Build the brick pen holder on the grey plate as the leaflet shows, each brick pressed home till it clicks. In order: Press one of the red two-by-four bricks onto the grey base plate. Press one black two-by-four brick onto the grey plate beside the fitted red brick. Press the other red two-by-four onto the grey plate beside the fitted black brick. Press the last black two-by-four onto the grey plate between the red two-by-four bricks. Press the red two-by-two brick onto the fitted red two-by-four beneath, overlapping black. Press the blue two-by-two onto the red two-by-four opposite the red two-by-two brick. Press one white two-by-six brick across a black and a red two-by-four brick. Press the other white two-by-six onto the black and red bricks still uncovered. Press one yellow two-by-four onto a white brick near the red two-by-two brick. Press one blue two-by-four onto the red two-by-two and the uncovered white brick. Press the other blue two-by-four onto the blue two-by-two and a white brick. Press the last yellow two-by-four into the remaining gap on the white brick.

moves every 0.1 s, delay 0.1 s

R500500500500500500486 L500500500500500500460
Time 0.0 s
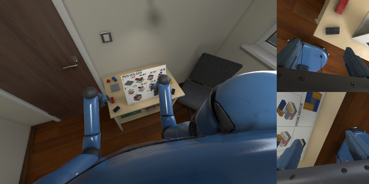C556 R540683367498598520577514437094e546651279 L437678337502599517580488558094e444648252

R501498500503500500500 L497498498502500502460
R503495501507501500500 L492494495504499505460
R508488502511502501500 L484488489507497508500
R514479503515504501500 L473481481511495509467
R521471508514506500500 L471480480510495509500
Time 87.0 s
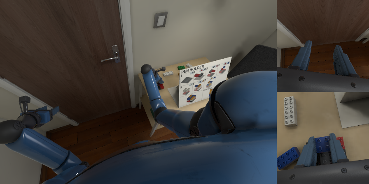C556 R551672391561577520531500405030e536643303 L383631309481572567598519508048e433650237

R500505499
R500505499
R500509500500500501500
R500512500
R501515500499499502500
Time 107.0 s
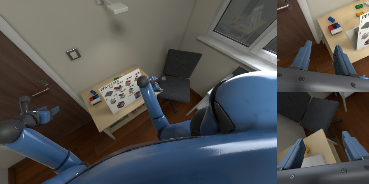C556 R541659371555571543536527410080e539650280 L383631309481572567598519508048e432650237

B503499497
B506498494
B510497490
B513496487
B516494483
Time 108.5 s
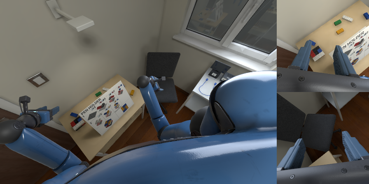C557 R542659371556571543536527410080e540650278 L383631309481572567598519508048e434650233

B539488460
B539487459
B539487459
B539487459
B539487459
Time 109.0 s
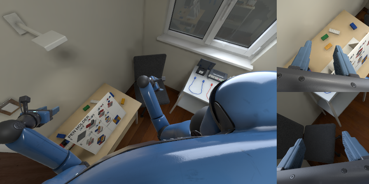C556 R542659371556571543536527410080e540650278 L384631309481572567598519508048e434650233

B538487460
B537487461
B536488462
B535488463
B533489465
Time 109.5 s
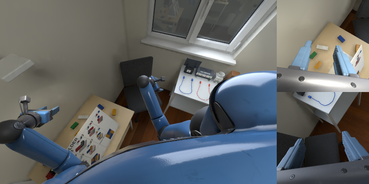C557 R542659371556571543536527410080e540650278 L383631309481572567598519508048e434650233

B531490468
B529491470
B526491472
B524492475
B521493478
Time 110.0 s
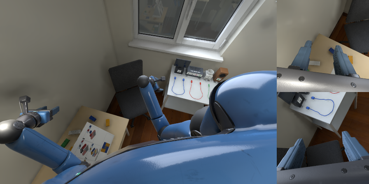C557 R542659371556571543536527410080e540650278 L384631309481572567598519508048e434650234

B518495481
B515496484
B512496487
B509497491
B505498495
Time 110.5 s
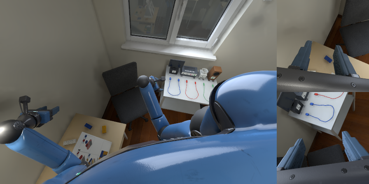C557 R542659371556571543536527410080e540650279 L384631309481572567598519508048e434650235

hold
hold
hold
hold
hold
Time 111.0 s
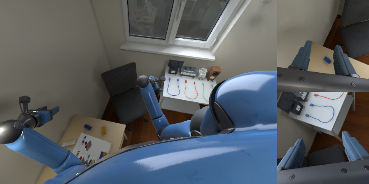C556 R542659371556571543536527410080e540650280 L383631309481572567598519508048e433650237

hold
hold
hold
hold
hold
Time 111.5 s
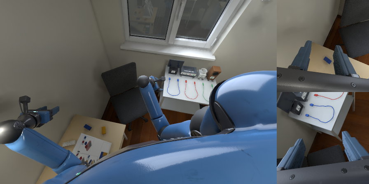C557 R542659371556571543536527410080e540650279 L383631309481572567598519508048e433650236

L499503498498503502500
L499507497495506505500
L498512496492509507500
L496517493489511508500
L492528490488512507500
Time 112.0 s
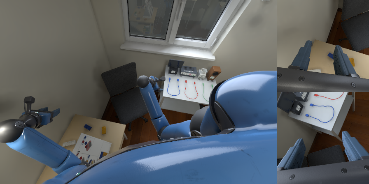C556 R542659371556571543536527410080e540650279 L383635308482576562596527496048e433650237

L489539486487512506500
L487546484487512505500
L486549483487512504500
L486550483487512504500
L485550483487513503500
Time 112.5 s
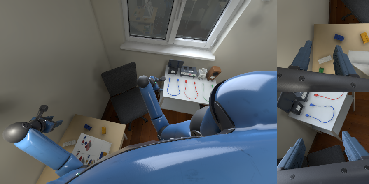C556 R542659371556571543536527410080e540650280 L376658300486588546589531466048e437651233

L486551483488513502500
L486550483489514502500
L486550483489515502500
L486549483489515501500
L486547484490515501500
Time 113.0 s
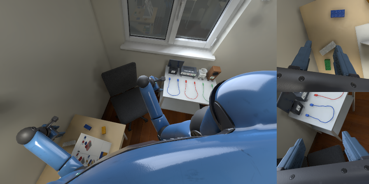C556 R542659371556571543536527410080e540650280 L368687291493596528575524438048e437651232

L487546486491516500500
L488544487492517500500
L488544487492517500500
L488543488492517500500
L489542490493517499500
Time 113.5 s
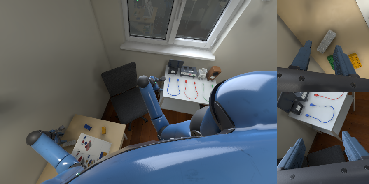C556 R542659371555571543536527410080e540650279 L361712283500599513551511415048e431650234

L489542491494517499500
L490541492495517499500
L493535494496514499500
L496527495497509499500
L499514497
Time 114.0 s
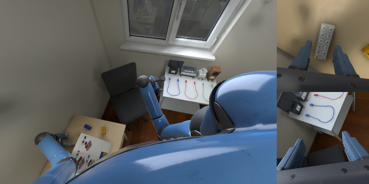C556 R542659371556571543536527410080e540650279 L356734279505600502524501403048e419646241

L500503499500501500500
hold
L501499500
hold
hold
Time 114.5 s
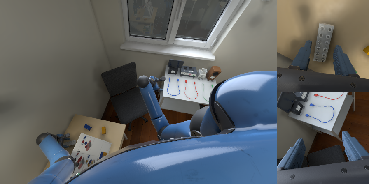C556 R542659371556571543536527410080e540650280 L356736279505600502522500402048e417645242

L500507500
L500515500499501500500
L499517500
L499515500
L500509500
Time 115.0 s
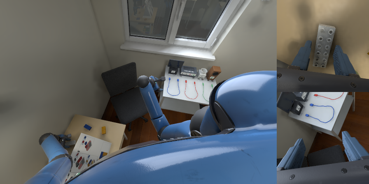C556 R542659371556571543536527410080e540650280 L356742279505600500521499402048e413643244

hold
hold
L500499500500500500460
L500499500500500500460
L500500500500500500460
